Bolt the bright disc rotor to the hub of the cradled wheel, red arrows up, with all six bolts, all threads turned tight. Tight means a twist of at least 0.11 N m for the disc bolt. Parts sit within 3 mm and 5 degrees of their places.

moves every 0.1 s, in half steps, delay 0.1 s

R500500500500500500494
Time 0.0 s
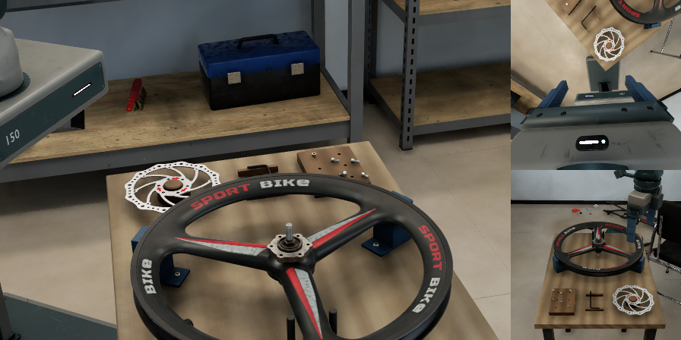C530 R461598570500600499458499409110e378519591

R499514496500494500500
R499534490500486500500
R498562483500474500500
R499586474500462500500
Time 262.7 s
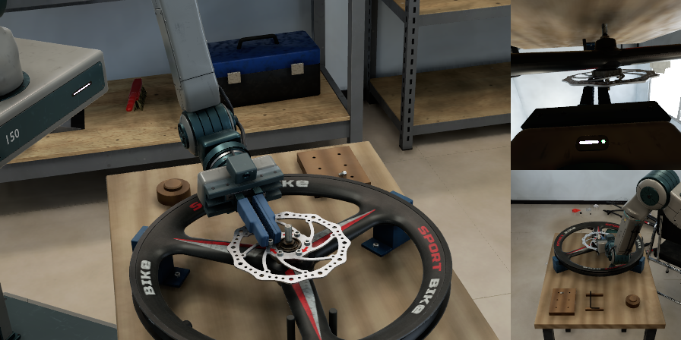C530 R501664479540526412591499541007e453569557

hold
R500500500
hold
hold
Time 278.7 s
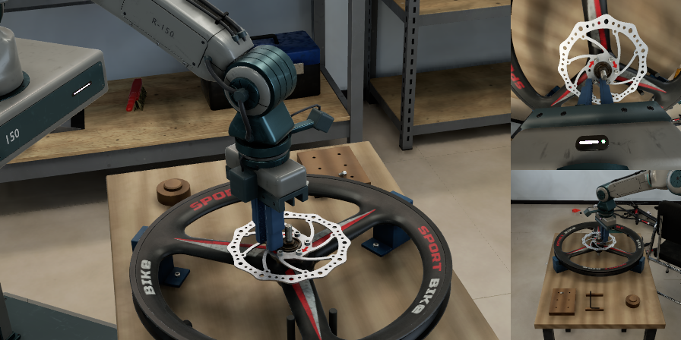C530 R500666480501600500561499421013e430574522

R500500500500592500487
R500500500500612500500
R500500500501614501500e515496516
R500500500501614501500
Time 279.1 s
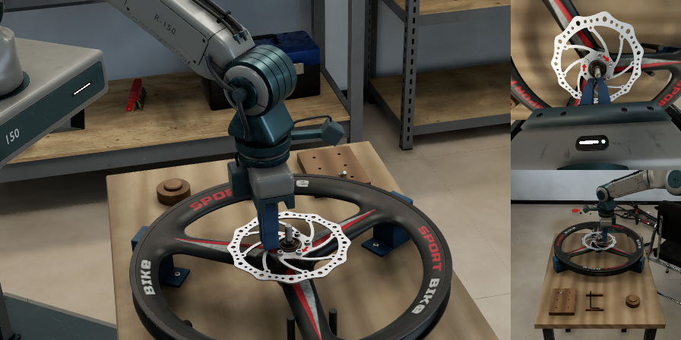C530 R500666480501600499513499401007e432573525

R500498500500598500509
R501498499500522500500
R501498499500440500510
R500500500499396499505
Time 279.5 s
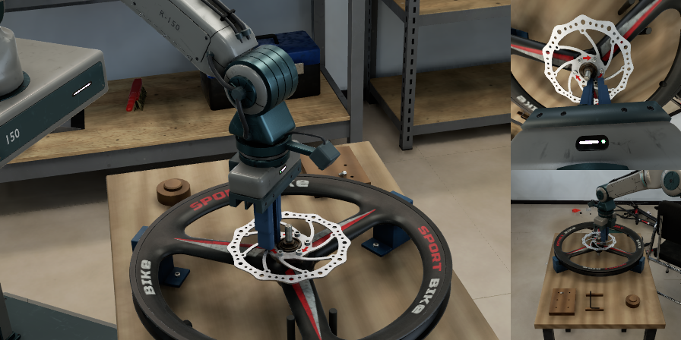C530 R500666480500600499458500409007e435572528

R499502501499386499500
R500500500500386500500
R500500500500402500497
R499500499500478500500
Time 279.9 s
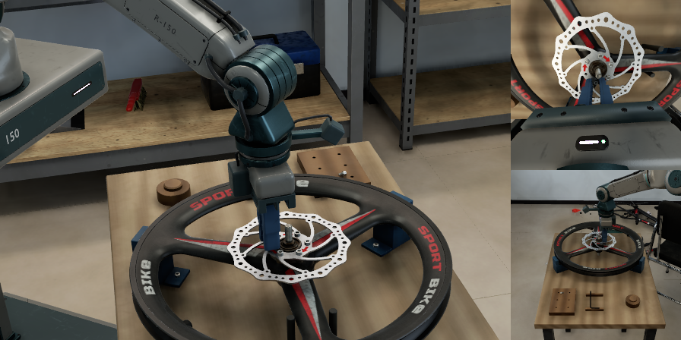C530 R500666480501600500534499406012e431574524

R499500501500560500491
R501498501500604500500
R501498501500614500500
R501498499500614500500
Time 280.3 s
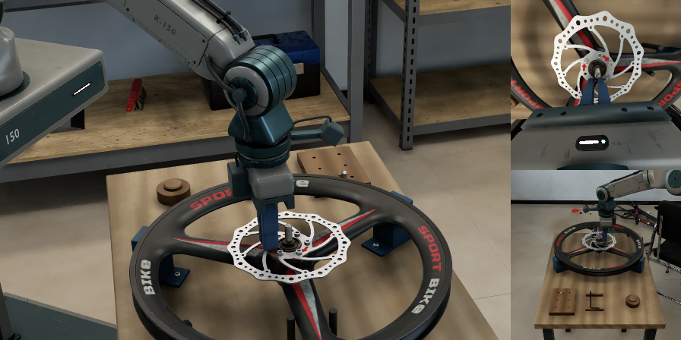C530 R500666480501600500513499401007e432573525

R501498499500598500497
R501498499500522500500e499502499
R501498499500440500506
R501498499500396500500
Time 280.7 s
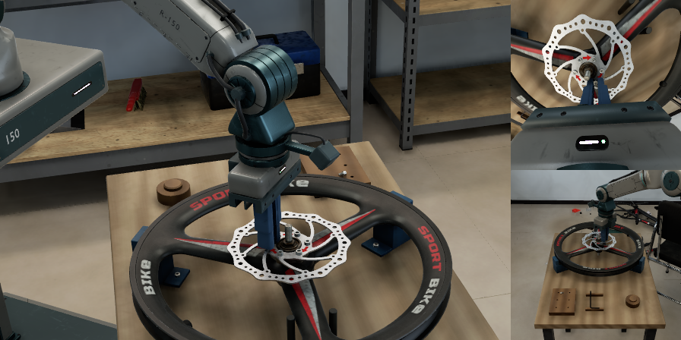C530 R500666481501600499458500409007e435572528

R500502500500386500500
R499502499499386499500
R499500499499400499496
R500498500500478500500
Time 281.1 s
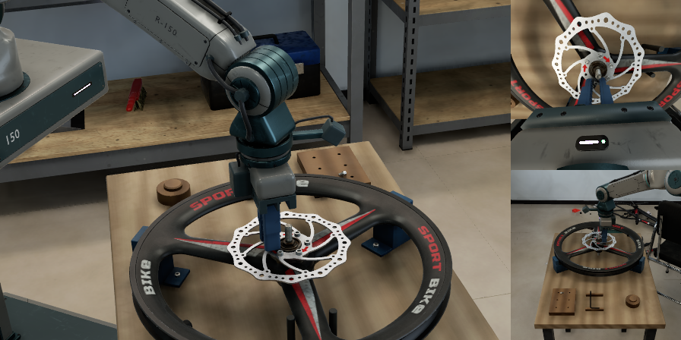C530 R500666480501600500534499406013e431574523

R501500501500562500487
R501500501500604500500
R500500500500614500500
R500500500503614500500
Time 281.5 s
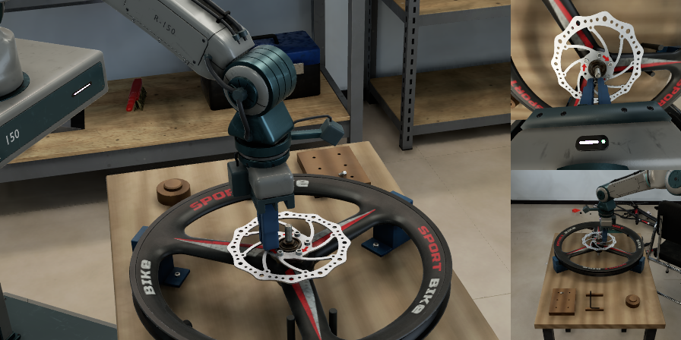C530 R500666480501600499513499401007e432573525

R501500499501598499509
R501500499500522500500
R500500497500440500510
R500500500500396500505
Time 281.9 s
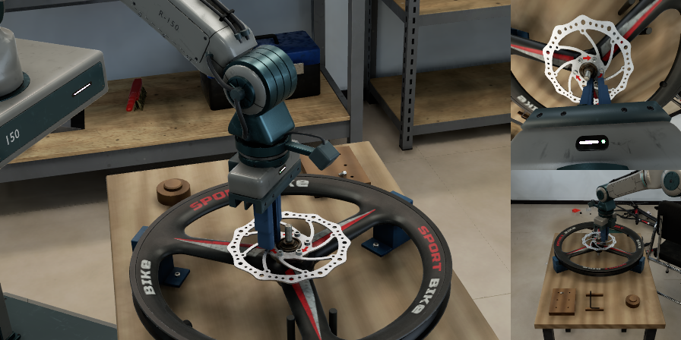C530 R500666480501600499458500409008e435572528

R499500499499386499500
R500500500499386499500
R500500500497402500496e480508478
R500500500499478501500
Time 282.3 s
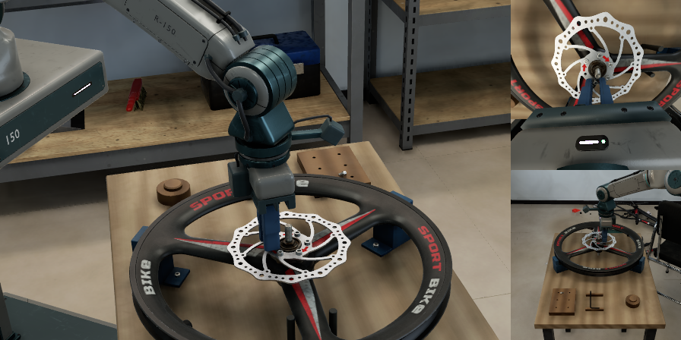C530 R500666480501600500534499406013e431574524

R500498500500560500495
R500498500501604499500
R500498500501614499500
R500498500501614501500
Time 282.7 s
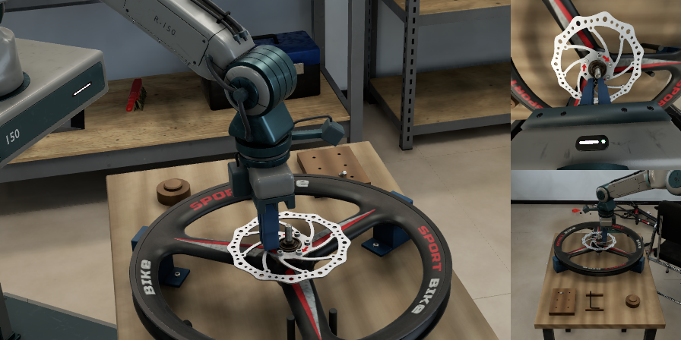C530 R500666480501600499513499401007e431573524

R500498500501598501509
R500498500500522500500
R500498500499440499510
R499498499499396499505
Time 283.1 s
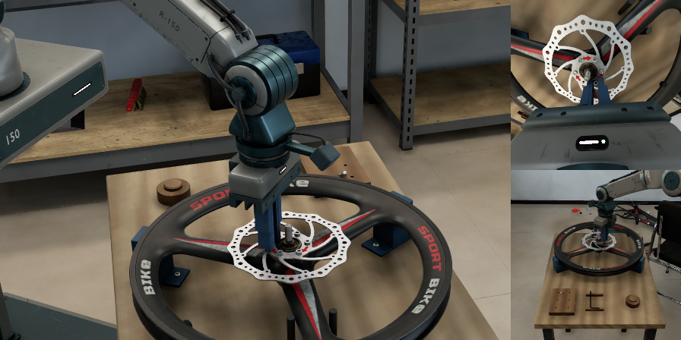C530 R500666480501600500458500409007e434572528

R500502500500386500500
R500502500499386501500
R500500500499402501497
R500498500500478500500
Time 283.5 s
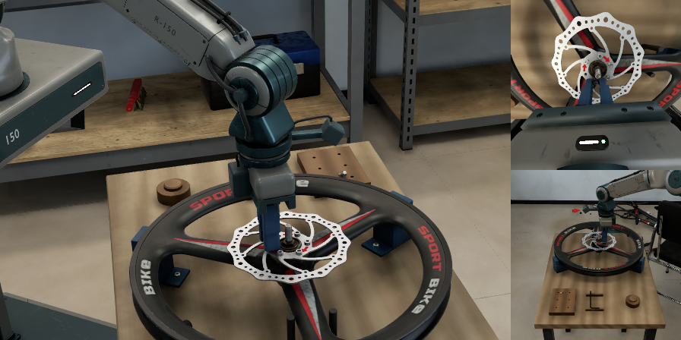C530 R500666480501600500534499406012e431574524

R500500500501560499491
R500500500500604500500
R500500500500614500500
R500500500500614500500
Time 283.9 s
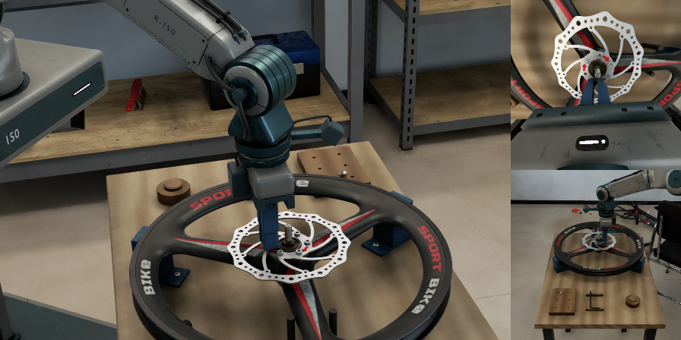C530 R500666480501600500513499401006e432573525

R501500499500598500497
R501500499500522500500
R501500499500440500506e485506481
R501500499500396500500
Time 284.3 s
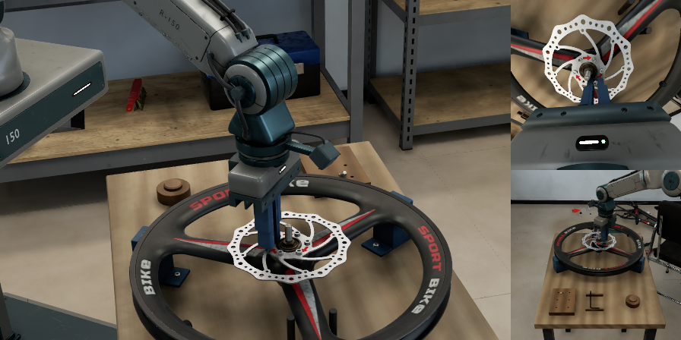C530 R500666481501600499458500409006e435572528

R499500499500386500500
R500500500499386499500
R500500500499394499500
R499500501500432500500
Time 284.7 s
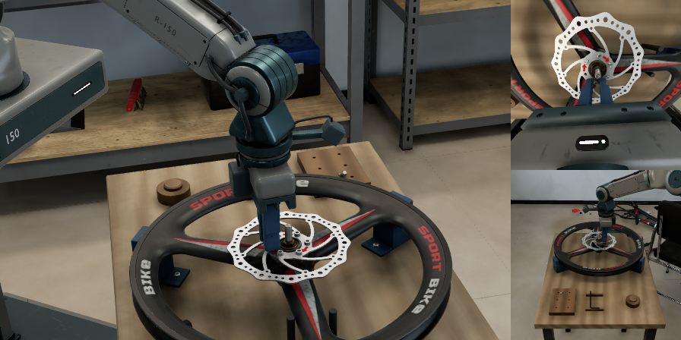C530 R500666480501600500534499406012e431574523

R500500500500474500500
hold
R500500500
R500500500500508500497
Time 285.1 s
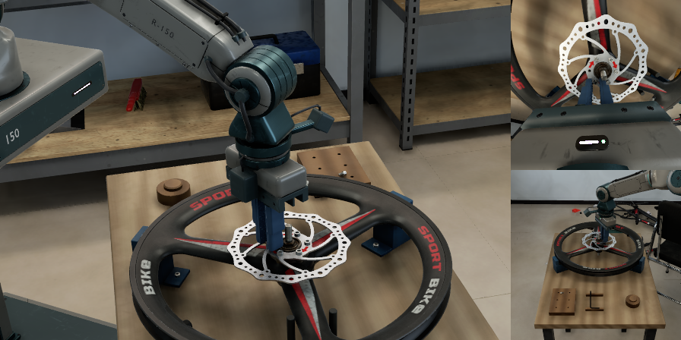C530 R500666480501600500561499421012e429575522

R500500500500546500500
R500500500500586500490
R499498501501608501500
R500498500501612501500
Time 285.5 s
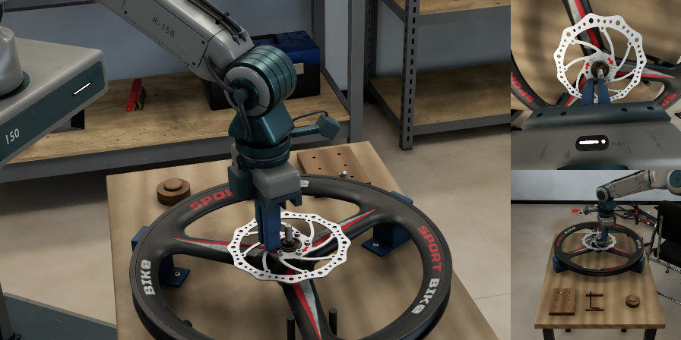C530 R500666480501600499533499406007e431574523

R500498500500614500500
R500498500500598500497
R500498500500522500500
R500498500500438500506
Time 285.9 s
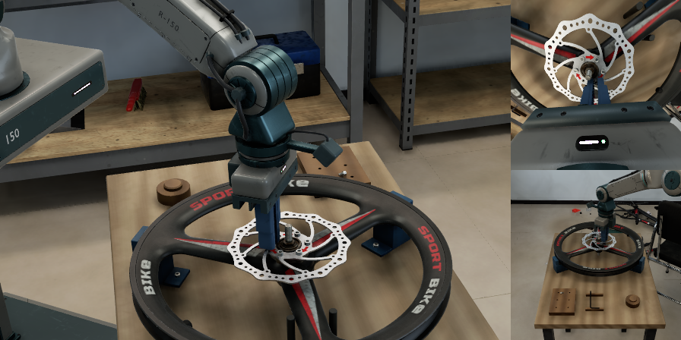C530 R500666480501600499457500410006e435572528

R500498500500396500500
R499502499500388500500
R500502500499386499500
R500500500499400499497
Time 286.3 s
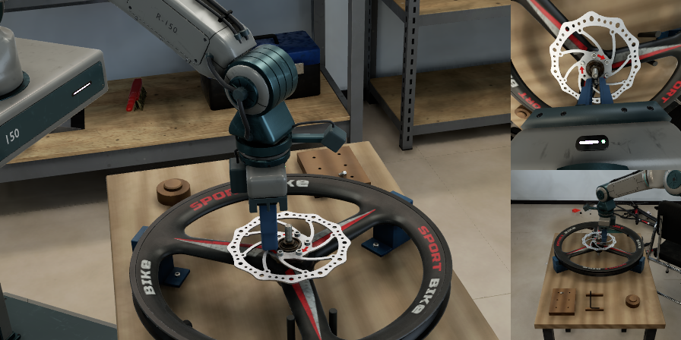C530 R500666480501600500514500401012e432573525

R500498500500478500500
R500500500500562500491e505498506
R500500500500606500500
R500500500501614501500
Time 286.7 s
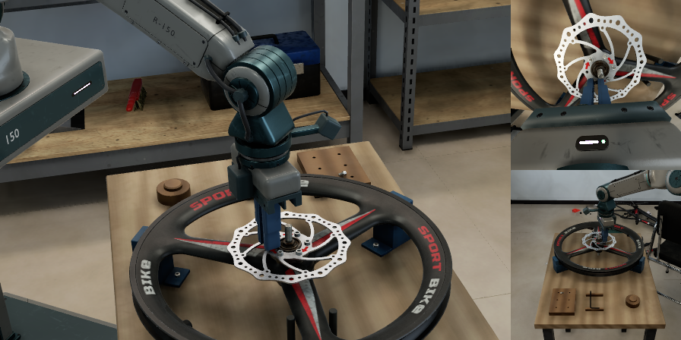C530 R500666480501600500533499406007e431574523

R500500500501614501500
R501500499500598500497
R501500499500522500500
R501500499499438499506
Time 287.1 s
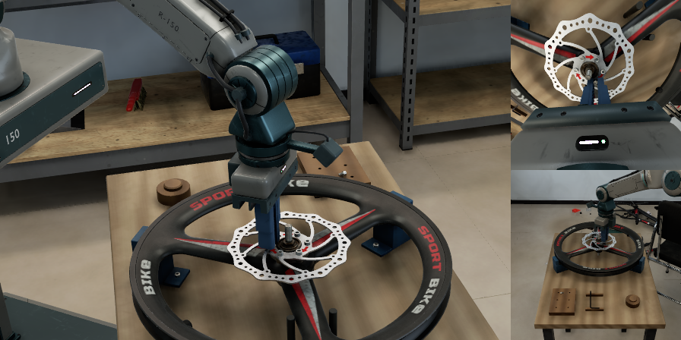C530 R500666481501600500457500410006e434572528

R501500499499394499500
R501500499499384499500
R500500500500386500500
R500500500500402500497
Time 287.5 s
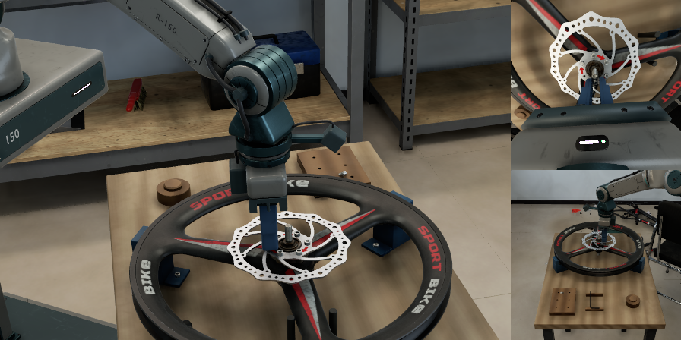C530 R500666480501600499515499401012e432573525

R499500499500478500500
R500500500500560500487
R501498501500604500500
R500498500500614500500
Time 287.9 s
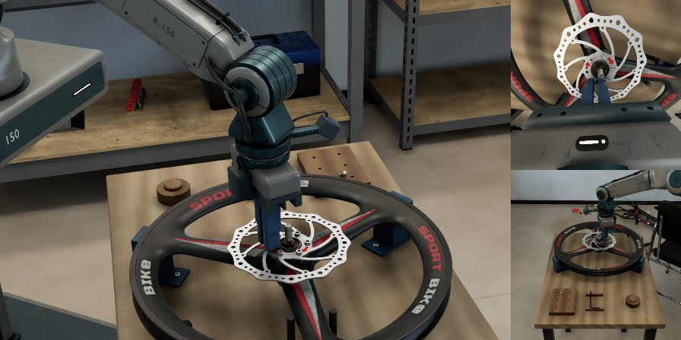C530 R500666480501600500533500406007e431574524

R500498500500614500500
R501498499500598500497e512496513
R501498499500522500500
R501498499500440500505
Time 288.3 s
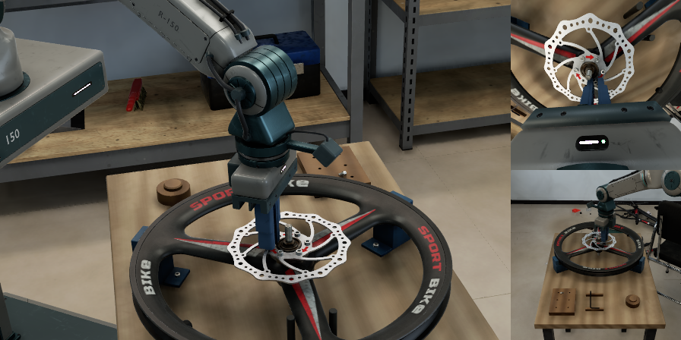C530 R500666480501600499457500410007e434572528

R501498499500396500500
R499502501500386500500
R497500500499386499500
R500500500499400499497
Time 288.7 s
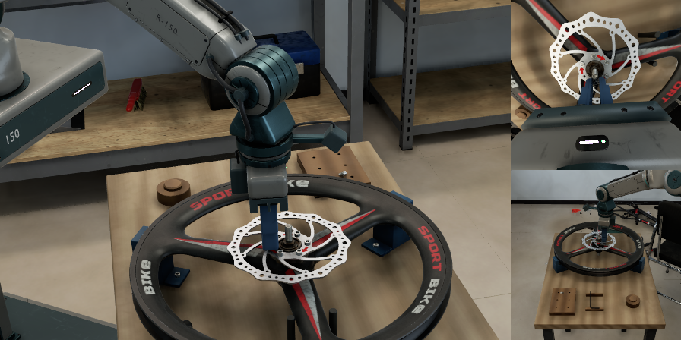C530 R500666480501600500514500401012e432574524

R500500500500478500500
R500500500501562501490
R500500500500604500500
R500500500500612500500
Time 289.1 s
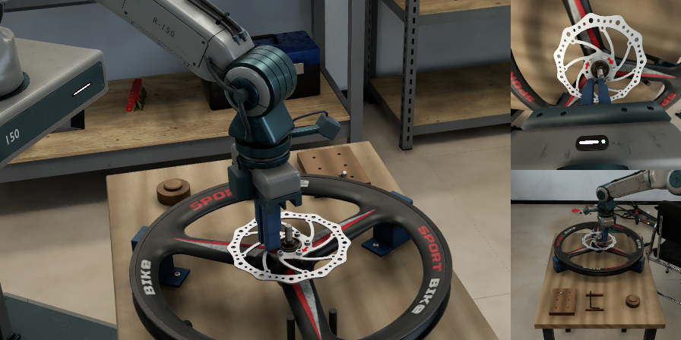C530 R500666480501600500533500406007e431574523

R500500500501614501500
R500500500501600501509
R501500499500522500500
R501500499499438499510
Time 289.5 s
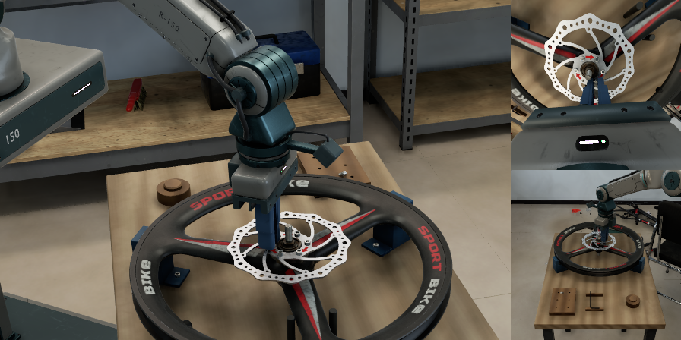C530 R500666480501600500456500410007e435572528

R500500500499396499505
R497500500500388500500e476508473
R500500500500386500500
R499500499499400499497
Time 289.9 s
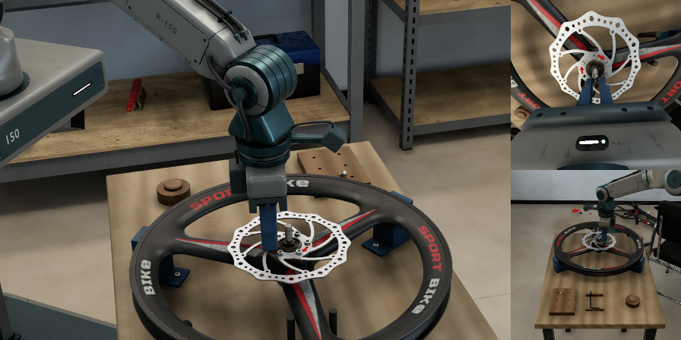C530 R500666480501600500514500401012e432573524

R500500500499478499500
R501498501500562500491
R501498501501604501500
R501498501501614501500
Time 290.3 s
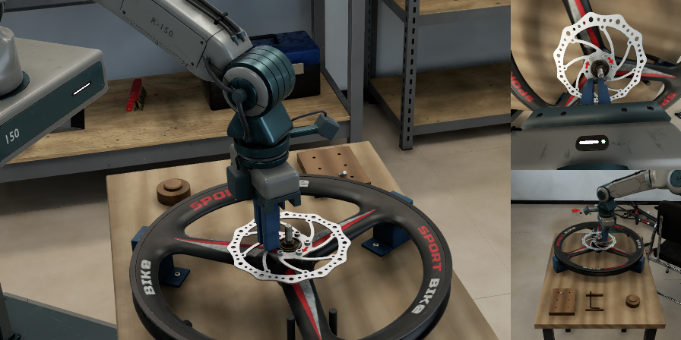C530 R500666480501600499533499406007e431574523

R503498500500616500500
R501498499500600500497
R503498497500522500500
R503498497499440499505
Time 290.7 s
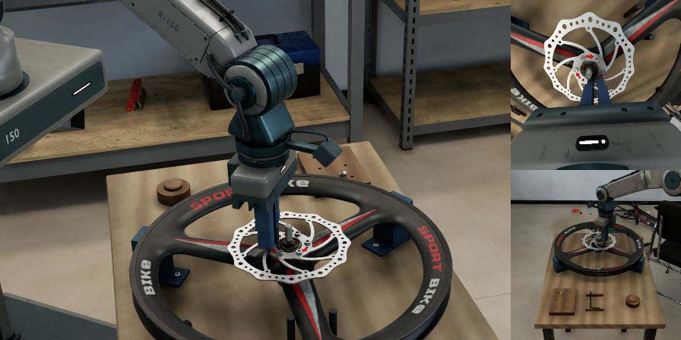C530 R500666481500600500457500410007e435572528

R501498499499396499500
R497502500500386500500
R500502500500386500500
R500500500499394499500
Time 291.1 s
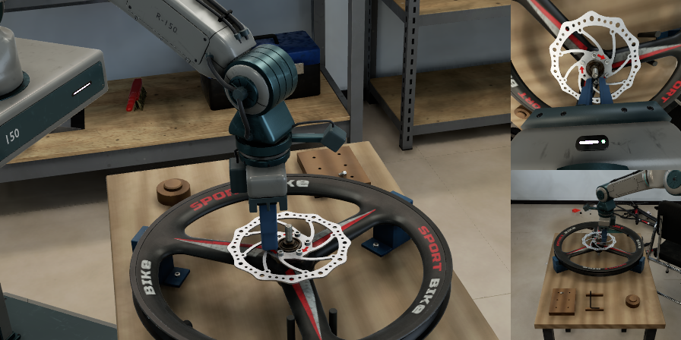C530 R500666480501600500515499401012e432573525

R500498500499432499500
R500498500500474500500
R500500500
hold
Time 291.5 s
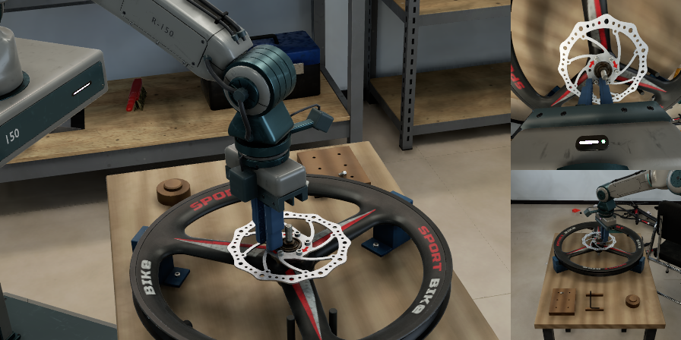C530 R500666480501600500561499421012e430574522

R500500500500508500497e497502497
R500500500500546500500e503498503
R500500500500588500492
R501500501500610500500
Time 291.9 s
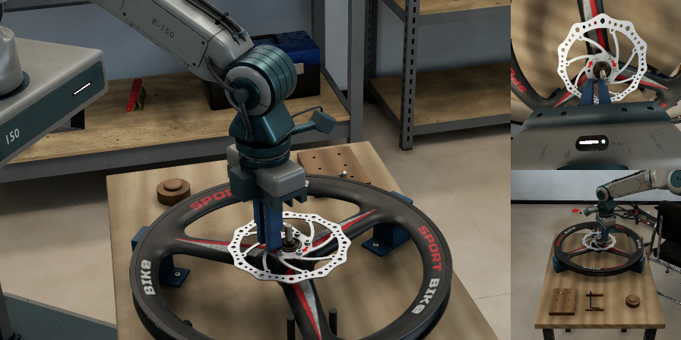C530 R500666480501600500550499414008e430574522

R501500501501614501500
R500500500503614500500
R501500499501598499509
R501500499499522499500
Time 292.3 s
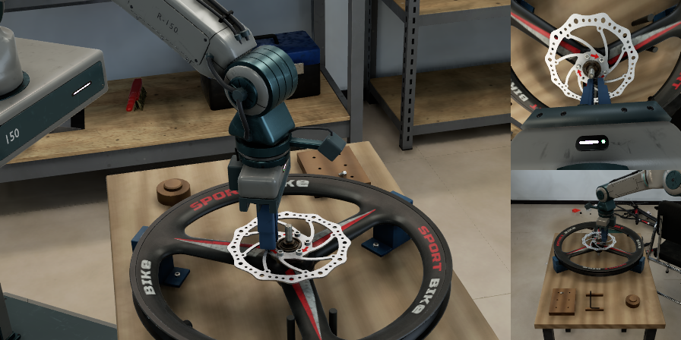C530 R500666480501600500472500404007e434573527

R501500499497438500510
R501500499500394500505
R499500499500386500500
R499500499499386499500
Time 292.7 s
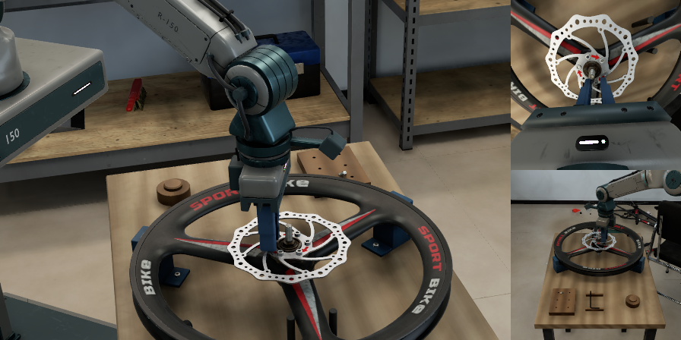C530 R500666480501600500494500400012e433573526

R499500501499402499497
R500500500500478500500
R500500500501562501491
R501500501501604501500e515496516
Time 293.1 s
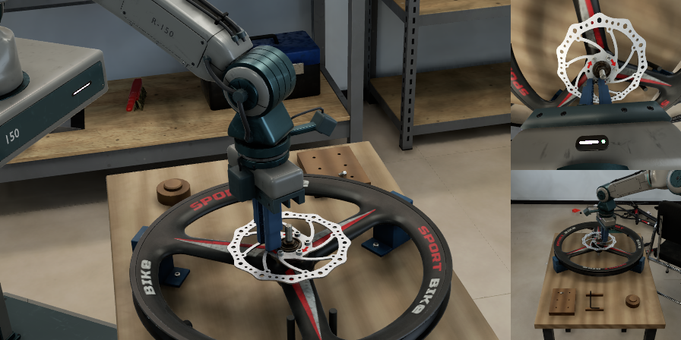C530 R500666480501600500548499412009e430574523

R501500501500614500500
R501498499500614500500
R501498499500598500497
R501498499500522500500
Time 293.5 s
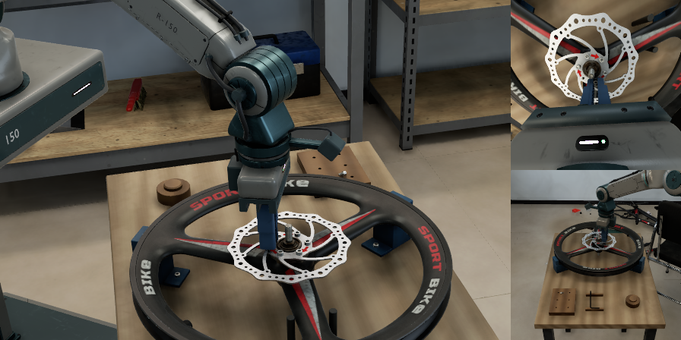C530 R500666480501600500472500404006e434573527

R501498499499440499506
R501498499499396499500
R499502499500386500500
R499502499500386500500
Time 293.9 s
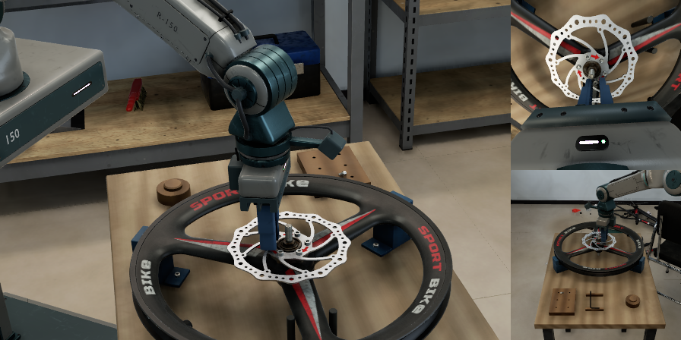C530 R500666480501600499493499400012e433573526

R500500500499400499497
R499498501500478500500
R501500501500562500491e508498506
R500500500500604500500
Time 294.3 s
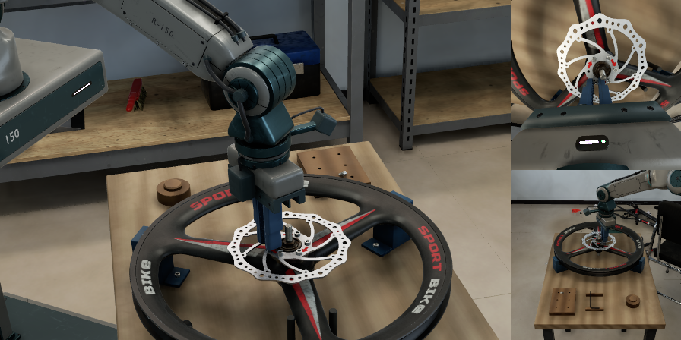C530 R500666480501600500548499412009e430574523

R501500501500614500500
R501500499501616501500
R501500499500598500500
R501500499500522500500
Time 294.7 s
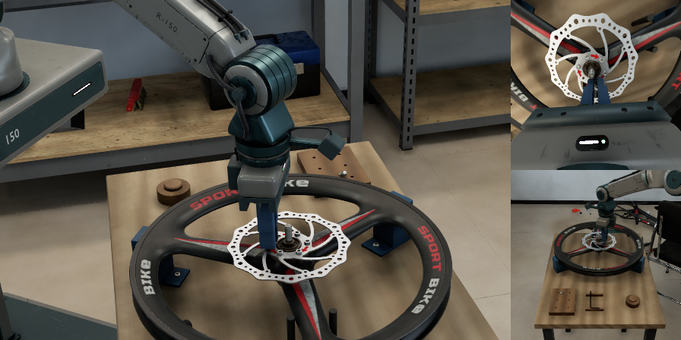C530 R500666481501600500472500404006e434573527

R501500499499440499510
R501500499499394499506
R501502499499384499500
R499502499500386500500
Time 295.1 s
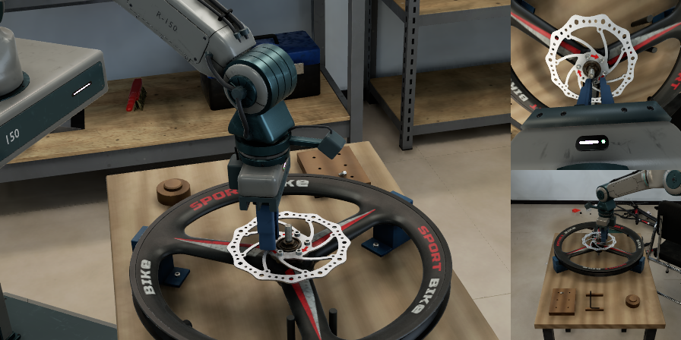C530 R500666480501600499493499400012e433573526

R500500500500402500497
R500498500500478500500
R500500500500560500492
R500500500500604500500
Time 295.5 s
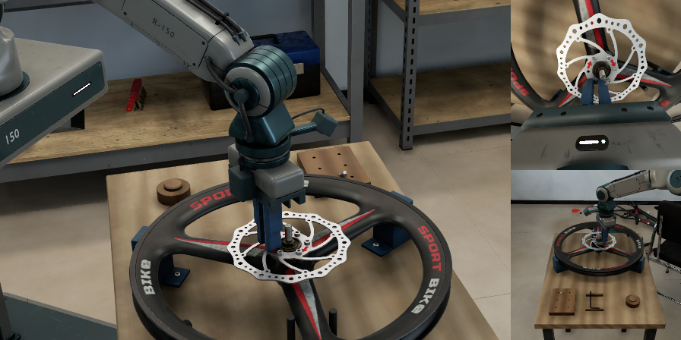C530 R500666480501600500548499412008e430574523

R500500500500614500500
R501500499500614500500e515496516
R501500499500598500497
R501498499500522500500
